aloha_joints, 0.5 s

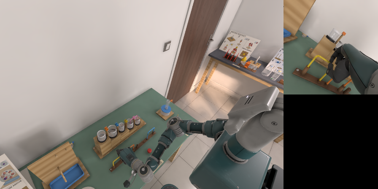R joints 49 1 -104 94 -22 -98 102, 463 173 89, 56 0 -83, 83 0 56, 0, tips 18 38 106, 19 53 108, 7 44 69, -10 40 61, -21 40 55. Torso joints 761. Base. Camera 138 408 1005, 47 -54 -69, -70 -71 8
[0.851, 0.019, -1.814, 1.636, -0.391, -1.709, 1.778, 0.00, 0.018, 0.038, 0.106, 0.019, 0.053, 0.108, 0.007, 0.044, 0.069, -0.010, 0.040, 0.061, -0.021, 0.040, 0.055, 0.761, 0.000, 0.000, 0.000]

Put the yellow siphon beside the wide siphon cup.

[0.896, 0.030, -1.797, 1.704, -0.353, -1.747, 1.748, 0.00, 0.018, 0.042, 0.103, 0.020, 0.047, 0.105, 0.007, 0.044, 0.063, -0.010, 0.041, 0.058, -0.021, 0.040, 0.052, 0.761, 0.000, 0.000, 0.000]
